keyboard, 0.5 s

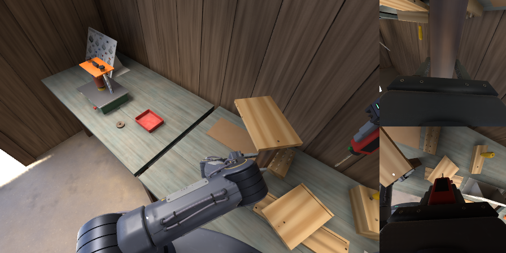R 487 390 289, -1 100 0, 96 1 -29, 42. L 297 676 380, 99 0 14, -14 -1 99, 60. Base. Head 12 49. Camera 840, 0 76 65, 100 0 0

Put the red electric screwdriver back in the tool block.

R> d76 f52 s34 e2 x10 L> x10
